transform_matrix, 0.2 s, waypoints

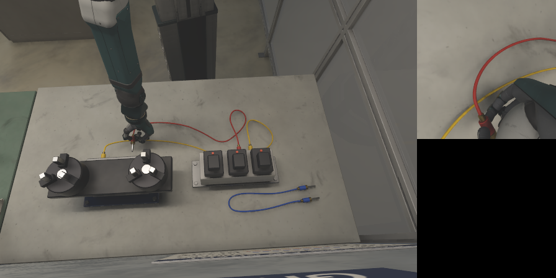R 431 -346 50, 17 -72 -68, 9 70 -71, 2, tips 17 35 106, 19 58 108, 7 45 63. Base. Camera 829 -185 844, -38 11 -92, 31 95 -1
matrix: -0.982 0.086 0.170 0.431 -0.062 0.696 -0.715 -0.346 -0.180 -0.713 -0.678 0.050; gripper: 0.002; thumb: 0.017 0.035 0.106; index: 0.019 0.058 0.108; middle: 0.007 0.045 0.063
base: 0.000 0.000 0.000

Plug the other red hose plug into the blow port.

matrix: -0.981 0.067 0.180 0.438 -0.084 0.696 -0.713 -0.347 -0.173 -0.715 -0.677 0.042; gripper: 0.000; thumb: 0.020 0.052 0.096; index: 0.022 0.042 0.098; middle: 0.007 0.044 0.062
